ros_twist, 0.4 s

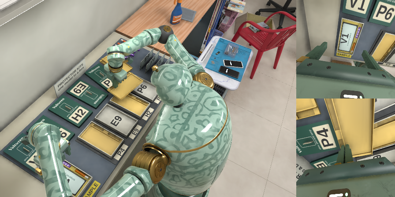R 521 -100 893, 0 1 -100, -99 15 0, 1. L 432 402 978, -1 1 -100, 0 -100 -1, 110. Base. Camera 31 617 1898, 24 -58 -78, -86 -50 11

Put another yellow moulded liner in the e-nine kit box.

right_twist: {linear: {x: -0.030, y: 0.054, z: 0.001}, angular: {x: 0.00, y: 0.01, z: -0.74}}
right_gripper: {position: 0.000}
left_twist: {linear: {x: 0.000, y: 0.000, z: 0.000}, angular: {x: 0.00, y: 0.00, z: 0.00}}
left_gripper: {position: 0.110}
cmd_vel: {linear: {x: 0.000, y: 0.000}, angular: {z: 0.000}}
